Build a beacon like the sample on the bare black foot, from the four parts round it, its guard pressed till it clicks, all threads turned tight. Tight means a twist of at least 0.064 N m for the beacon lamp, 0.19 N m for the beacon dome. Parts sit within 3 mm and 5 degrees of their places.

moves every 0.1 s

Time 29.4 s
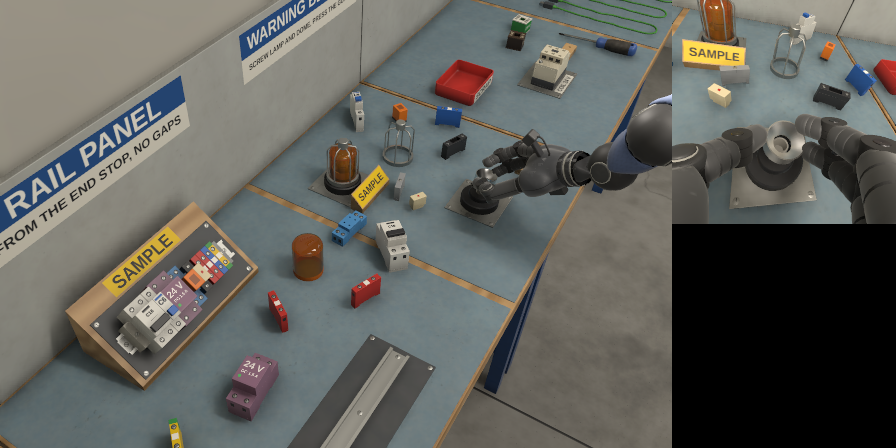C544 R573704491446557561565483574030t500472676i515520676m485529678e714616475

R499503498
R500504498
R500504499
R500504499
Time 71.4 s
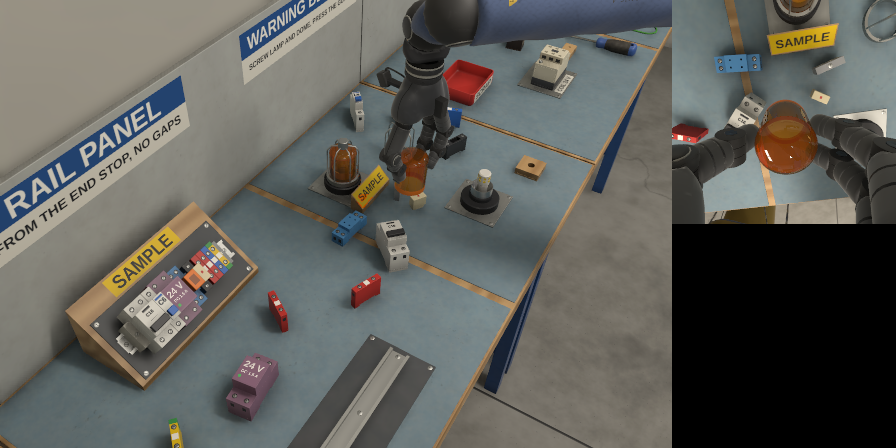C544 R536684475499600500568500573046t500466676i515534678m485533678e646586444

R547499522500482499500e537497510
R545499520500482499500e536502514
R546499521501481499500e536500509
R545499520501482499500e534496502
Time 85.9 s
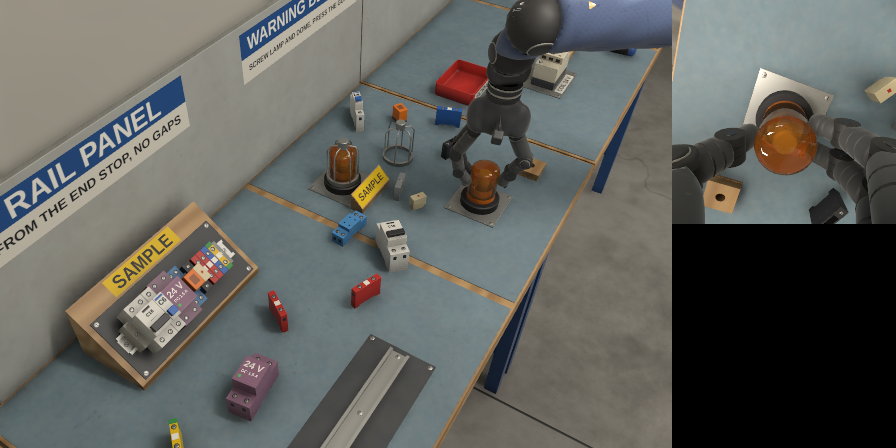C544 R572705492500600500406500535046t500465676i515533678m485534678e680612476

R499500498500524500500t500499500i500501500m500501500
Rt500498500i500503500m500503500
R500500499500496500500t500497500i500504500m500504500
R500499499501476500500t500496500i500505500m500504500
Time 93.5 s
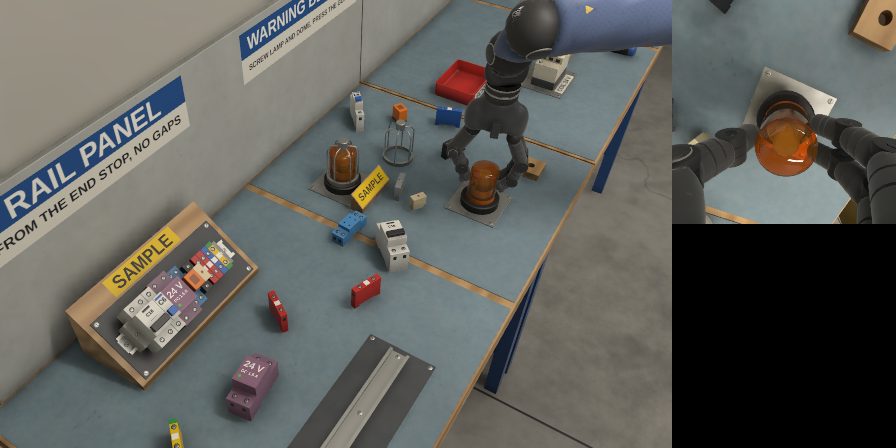C544 R571706492500600500597500477047t500465677i515534678m485535678e679604470

R499497498500494500500t500497500i500503500m500503500
R500486499500496500500t500496500i500504500m500504500
R499474499501498500500t500492500i500507500m500508500e500488489
R497469501503496502500t500491500i500508500m500507500e502486487
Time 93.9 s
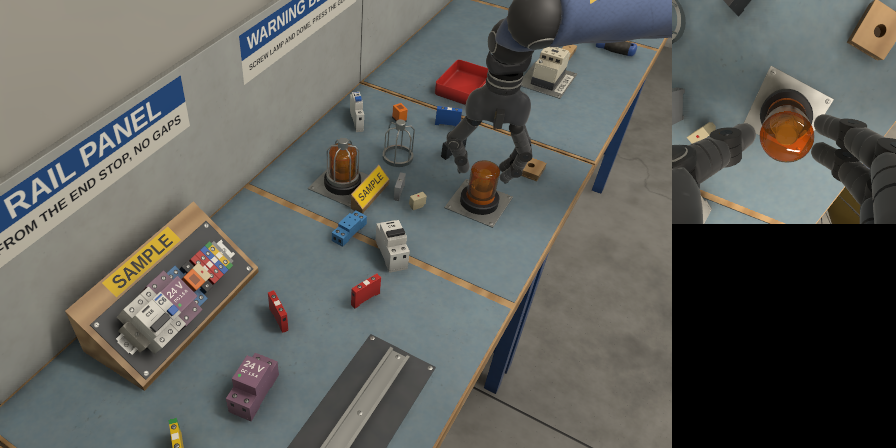C544 R571699493499600501599501484060t500459677i515540678m485541678e679601467

R494471503505492504500t500506500i500495500m500495500e505488489
R490480507508488505500t500512500i500488500m500488500
R486490511509486505500t500512500m500488500
R484495512510486505500t500513500i500487500m500487500
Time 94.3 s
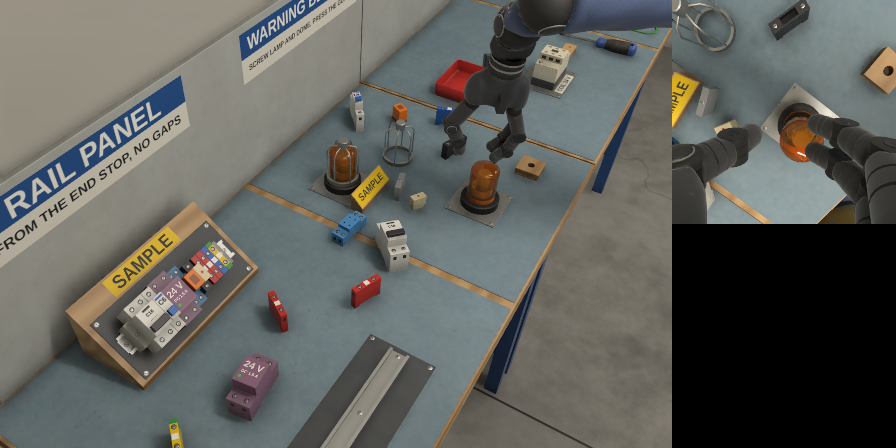C544 R566692497491599511600508504040t500468677i515531678m485531678e681596463

R483496512511486506500t500503499i500498499m500498499
R483496511512485505500t500507498i500495499m500495499
R483497512512485505500t500504500i500495500m500495500
R483497512512486504500t500505499i500496499m500496499
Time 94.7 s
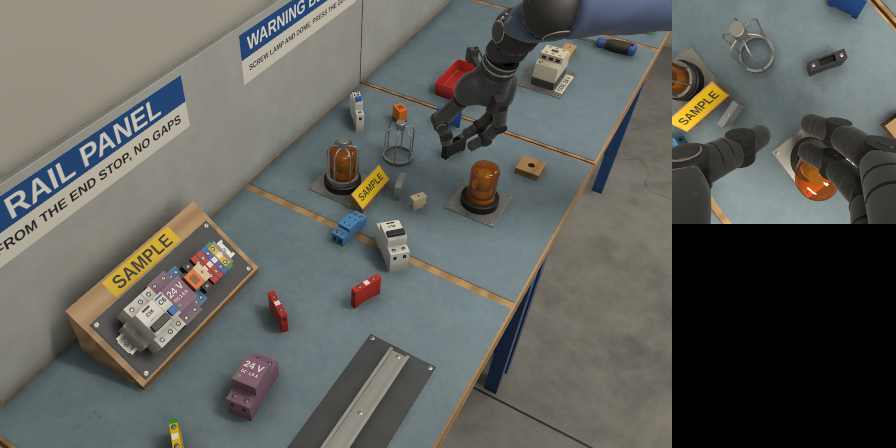C544 R558691503481595524595512527026t500476676i515524678m485525678e682596463

R484497513512486504500t500501501i500499501m500499501
R483497512513486504500t500502500i500498500m500498500
R484497512514486503500t500506498i500495499m500495499e502500500
R483497512514487502500t500501500i500499500m500499500
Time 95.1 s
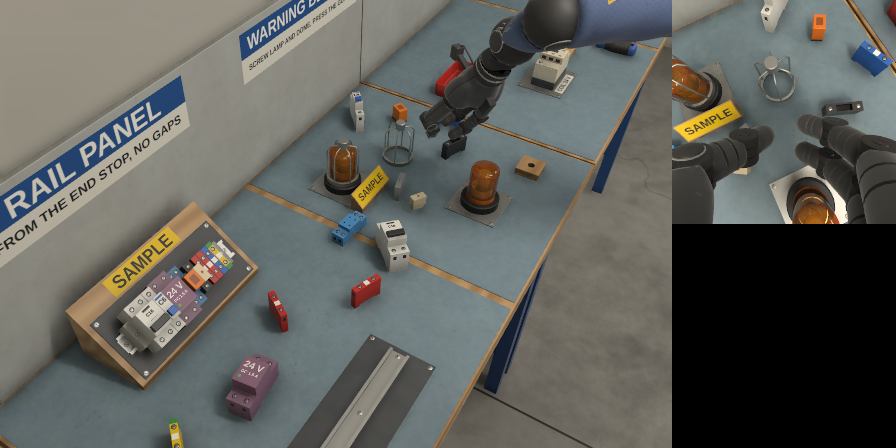C544 R551690510471588537587508549019t500480675i515521677m485521677e682596463

R483496512514487502500t500498501m500500501
R484498513514487502500i500501501m500501501
R484498513515488502500
R483497512515488501500t500499500
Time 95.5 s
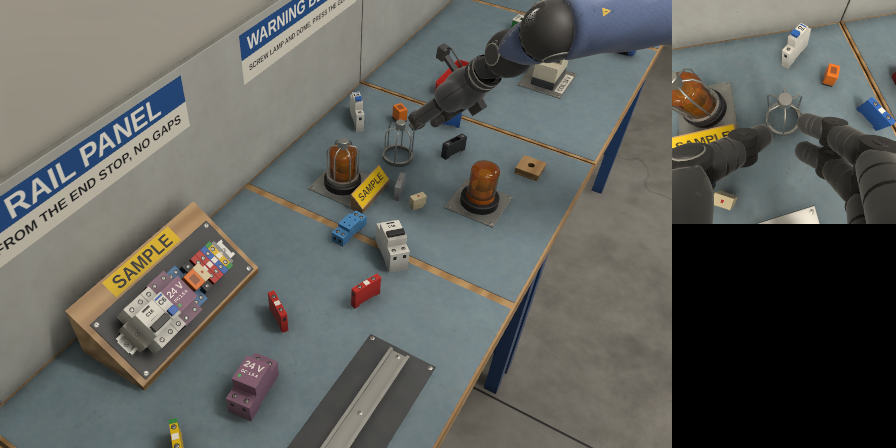C544 R544689516463580547577499564023t500477677i515522678m485522678e681596463

R483497511515488500500
R483498512516489500500e497512512
R484499512516489500500e498518517
R485502513516490499500e498521519
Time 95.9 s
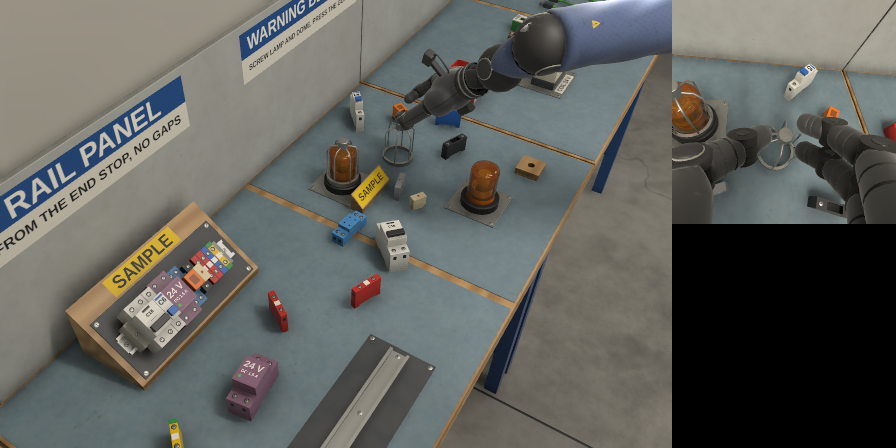C544 R536688523454568557563480575023t500477676i515522678m485522678e680600466

R485503511516491499500e498523520
R490507507512493499500e498519516
R495510503508496500500
R498506499504498500500
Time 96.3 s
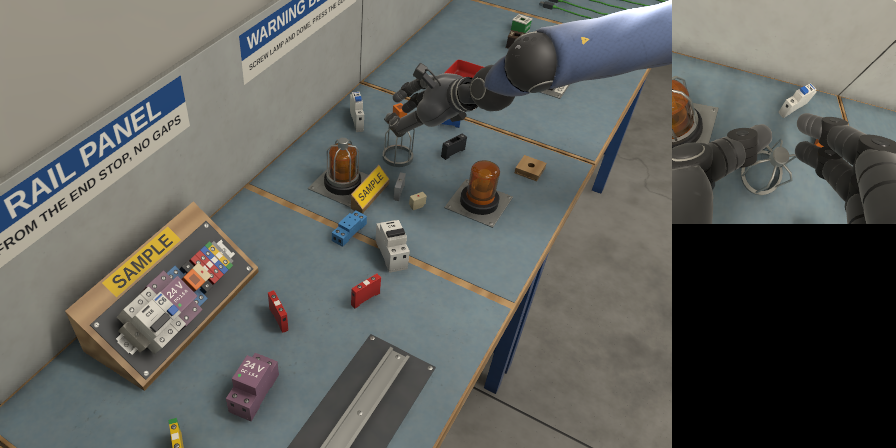C544 R532692526449559563556467576023t500477676i515522678m485522678e678606472

hold
hold
hold
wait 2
R503504500
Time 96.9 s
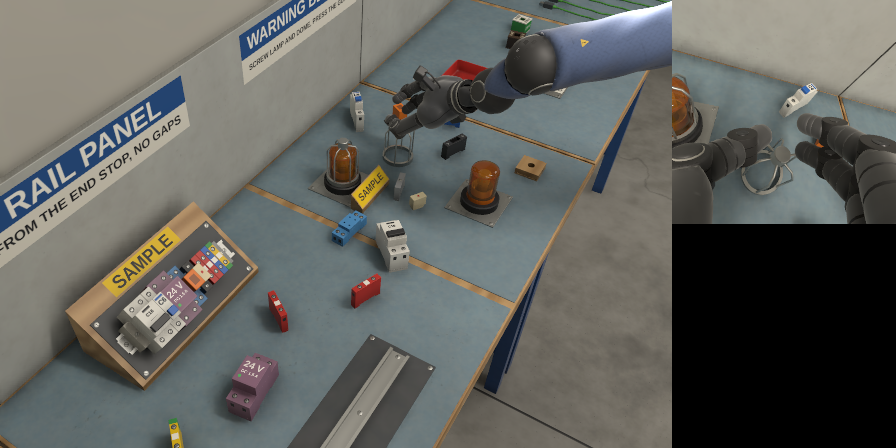C544 R532692526449559563556467576023t500477676i515522678m485522678e678606472

R506510502t500504500i500496500m500495500
R505514501t500505500i500495500
R501513499i500495500m500494500
R499507498t500505500i500495500m500494500
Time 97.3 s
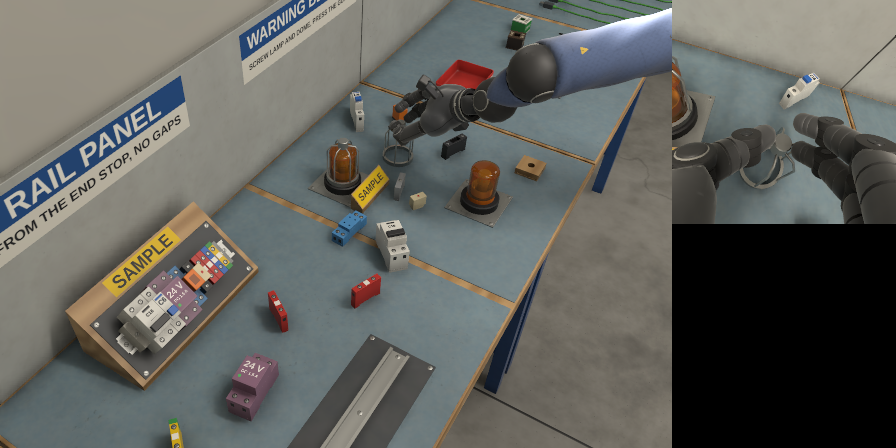C544 R534697527449559563556467576016t500480676i515518678m485519678e679609474

Rt500499500i500495500m500499500
Rt500499500i500495500
Ri500494500
Ri500494500
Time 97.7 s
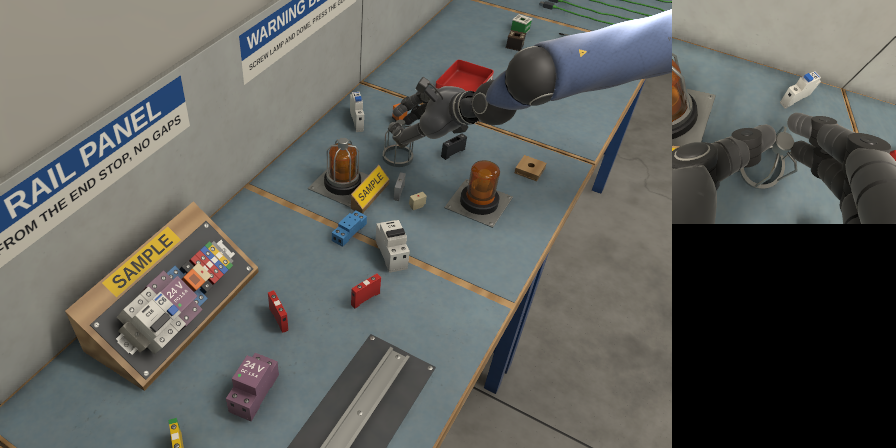C544 R534699527449559563556467576013t500481677i515513678m485518679e679609474

Ri500498500m500498499
Rt500504498i500498498m500495498
Rt500508497i500497497m500492497
R500497499t500506498i500498498m500494498
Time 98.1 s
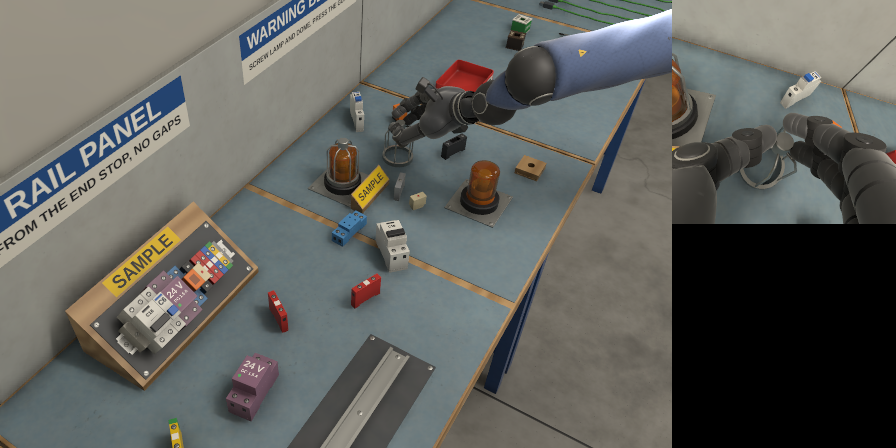C544 R534699527449559563556467576008t500482676i515508677m485517678e679609474

R500486499500501500500
R500472498500502500500m500494498
R505459492501504500500t500505498i500499500m500493498e503481485
R512453486500505500500t500506498e506475479
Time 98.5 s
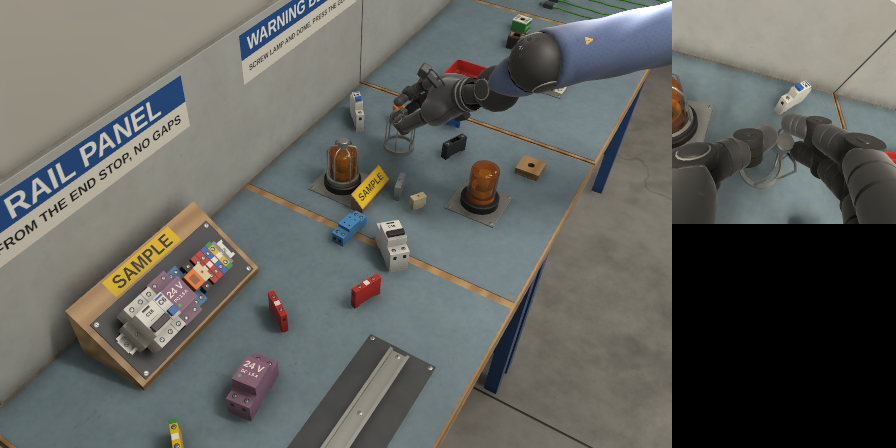C544 R534691526450559564557467575007t500482676i515507676m485517678e680605470

R521456477500506500500t500507497i500498499m500492497
R529466470500507500500t500508497i500498499m500491497
R534478465500507499500t500508497i500497499m500490496
R537486462500507499500e518481478
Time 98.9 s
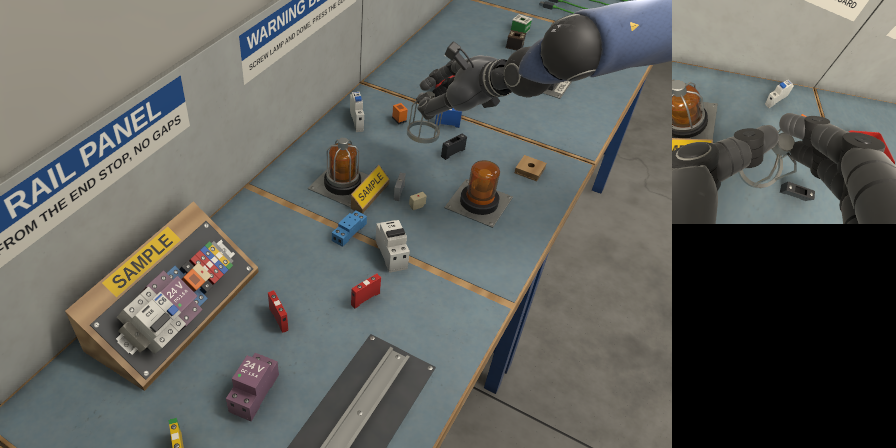C544 R547674514457558569565467569005t500483676i515505675m485517678e687594461

R538491460500506499500t500508497m500489496e519481477
R538493460500506499500e518483478
R536495463499506499500e515485480
R532498467499506499500e512487483
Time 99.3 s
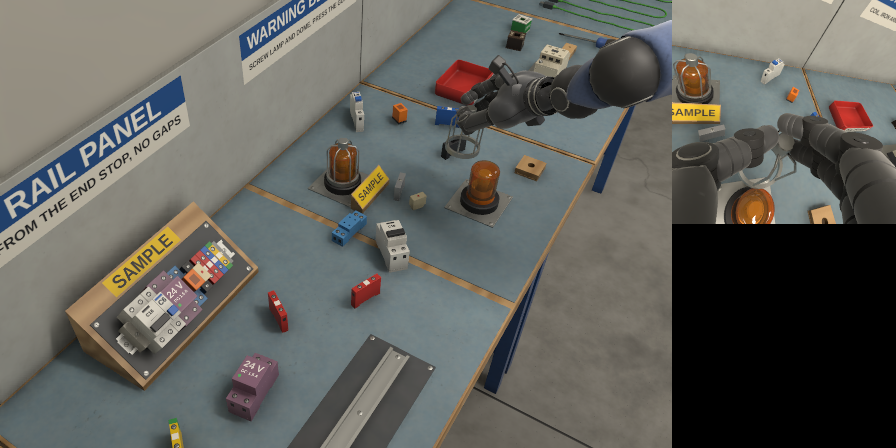C544 R564671498463558572571467563004t500483676i515503675m485517678e696586450

R523505476499505499500e505492489
R513511485499503499500
R506508493500502499500
R502502497
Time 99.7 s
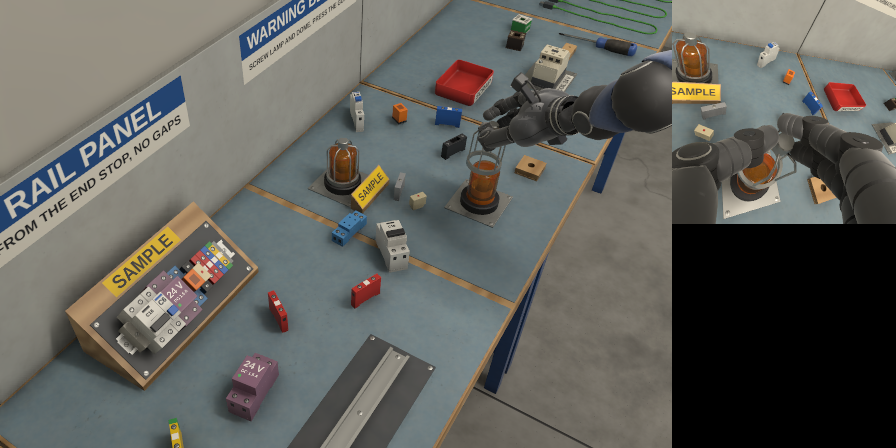C544 R571674491466558574574467559004t500483676i515503675m485517678e697583447

hold
hold
hold
R500505500500499497500
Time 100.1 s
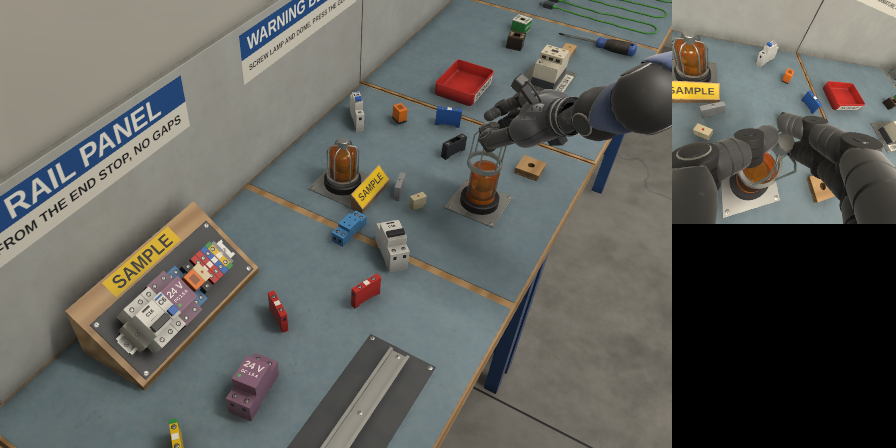C544 R571674491467558574574467559004t500483676i515503675m485517678e696583446

R501511501500499495500
R500518500501499496500
R500522498
R500524498500500500500e490506509
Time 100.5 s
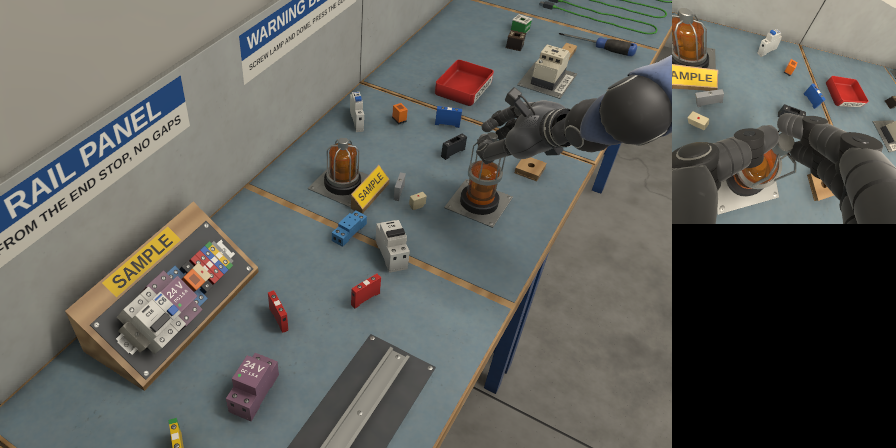C544 R571681492469560574571463560004t500483676i515503675m485517678e692585449

R500523498
R500522498
R500521498
R500516498
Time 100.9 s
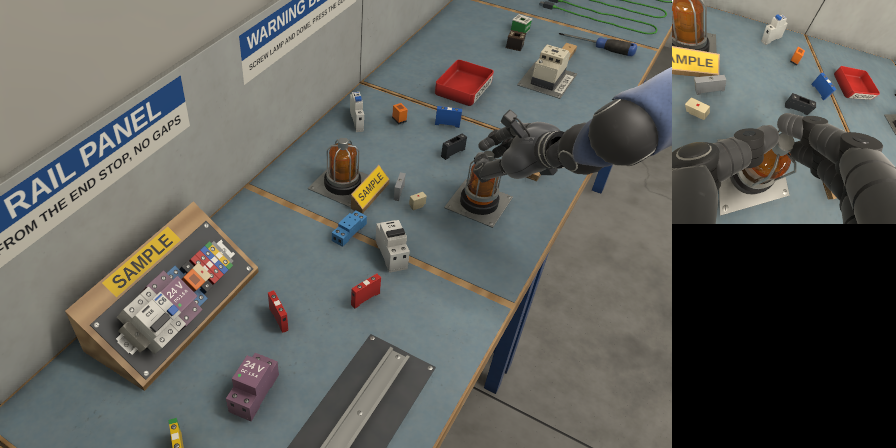C544 R572691492469560574571463560004t500483676i515503675m485517678e687587453

R500510498
R500508498
R500510500
R500513501
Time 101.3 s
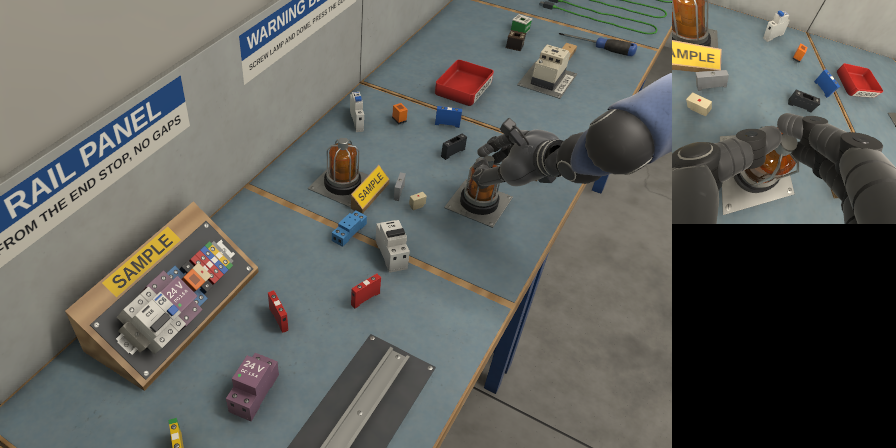C544 R571694491468559574571463559003t500486674i515503675m485520678e685588454

R500515501e495505505
Rt500504499i500501501m500489498
Rt500499501i500504502m500491499
hold
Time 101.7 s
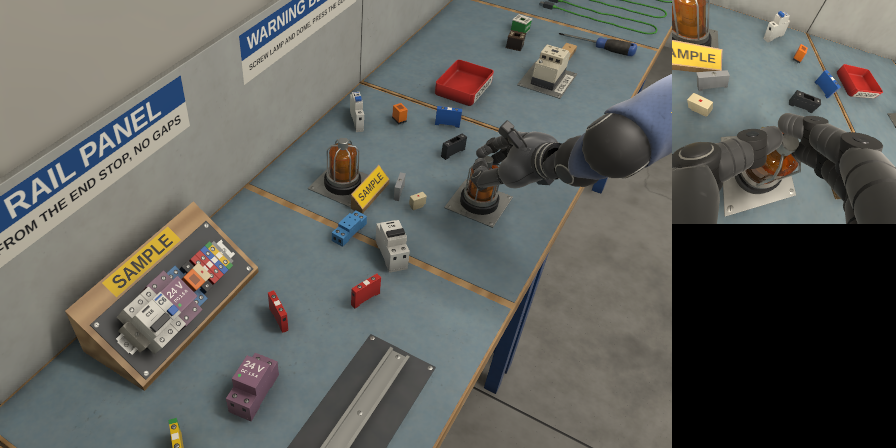C544 R571695491469558575571462559003t500487674i515504676m485521678e684587453

hold
R502508502t500500501i500500499m500495499
R502502502t500501500i500498499m500499500
R502499502t500499500i500500499m500502500
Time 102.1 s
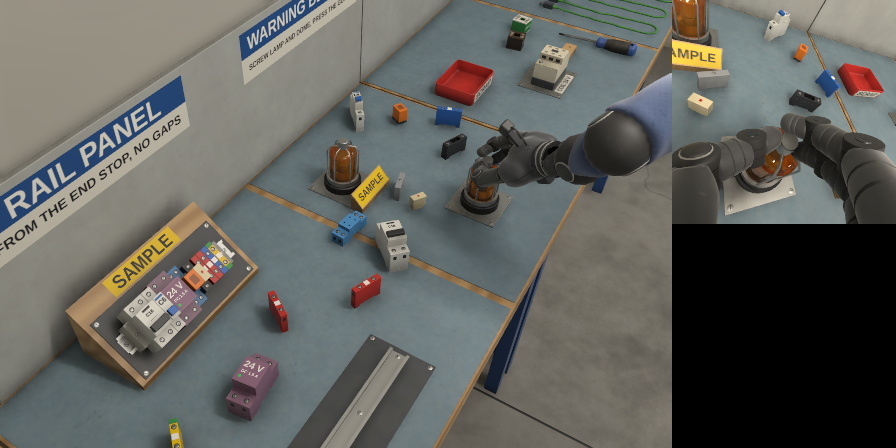C544 R571695491469559574571463560005t500486674i515506676m485521678e685588453

R502496502i500499500m500501500
R501487501t500499500i500502500m500502500
R501475499t500499499i500503500m500503500
R503463494t500489500i500520502m500511500e518489486
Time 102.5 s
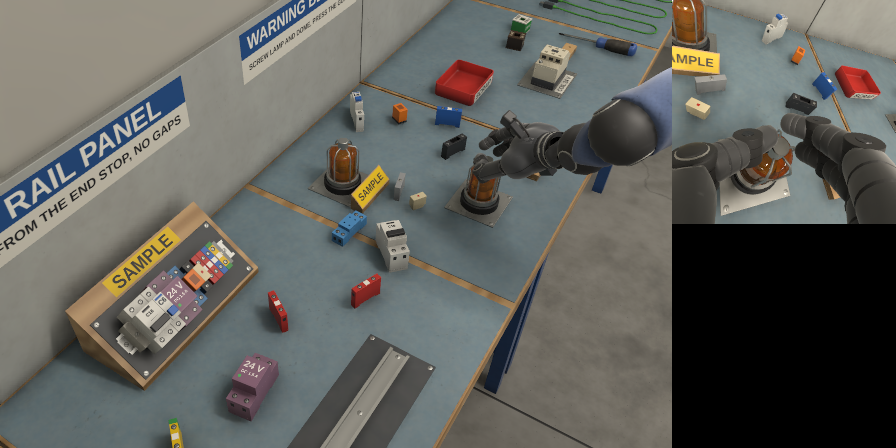C544 R572690492469560574571463560009t500483675i515507675m485523678e689587452

R505457487t500478501i500529502m500519500e520486480
R507459476t500478502i500529502m500518500e520485478
R510467470m500510500e518486478
R510476473i500509500m500502499e514489481
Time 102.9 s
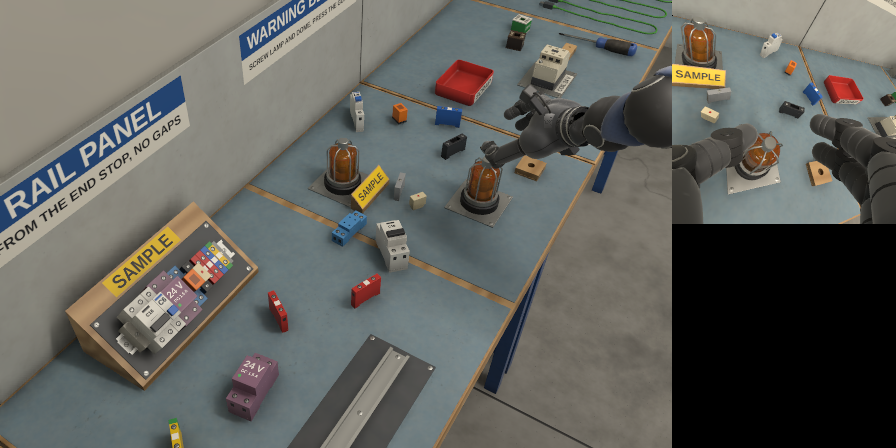C544 R575675484469559574571463560053t500462676i515535678m485540679e698580441

R507484480t500497500
R503491489m500499500
Rt500499500
hold
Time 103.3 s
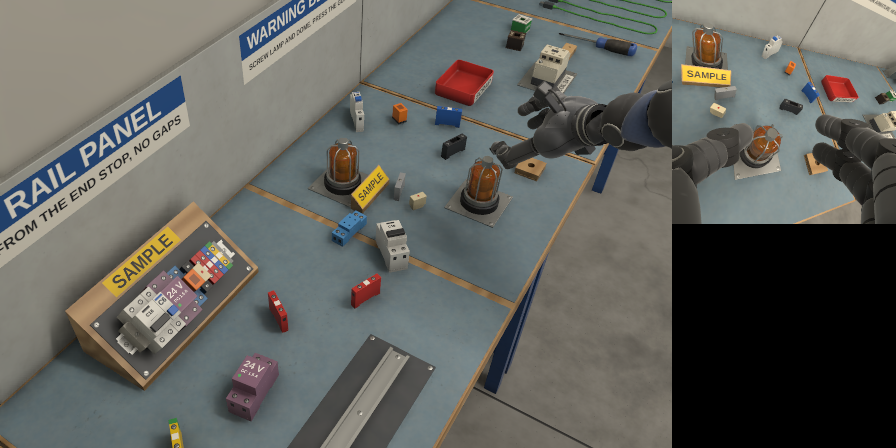C544 R577669478469559574571463560060t500458676i515540678m485540678e700577437

hold
hold
hold
R500499498
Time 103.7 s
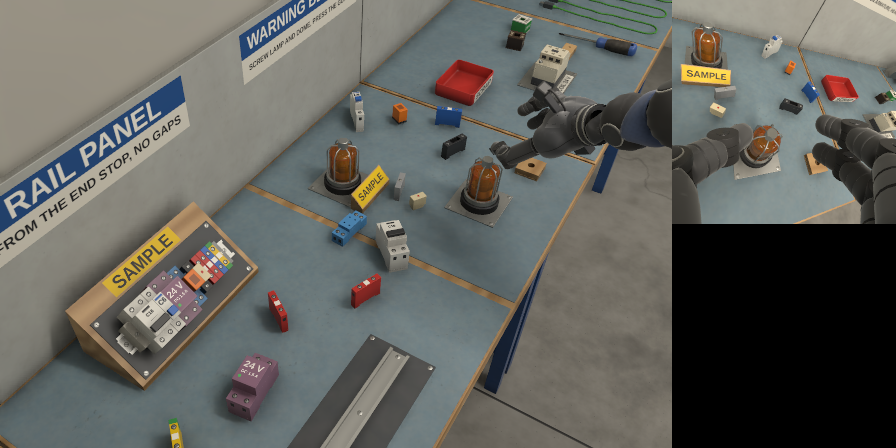C544 R577669478469560574571463560060t500458676i515540678m485540678e700577437

hold
hold
hold
hold
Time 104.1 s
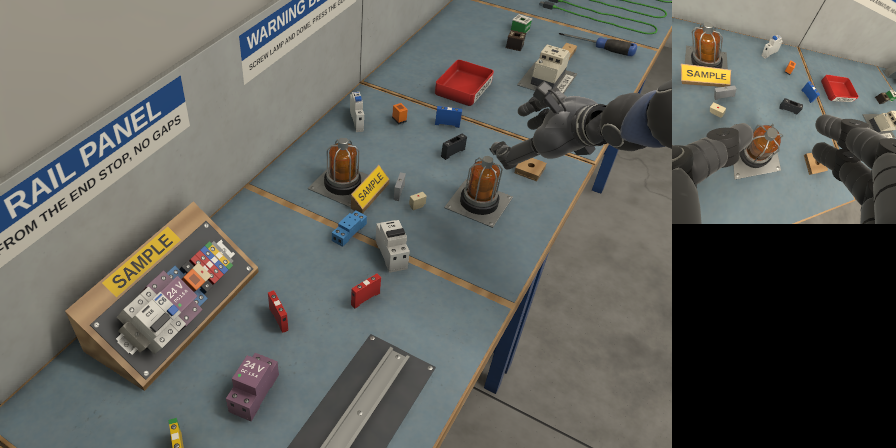C544 R577669478469560574571463560060t500458676i515540678m485540678e700577437

done
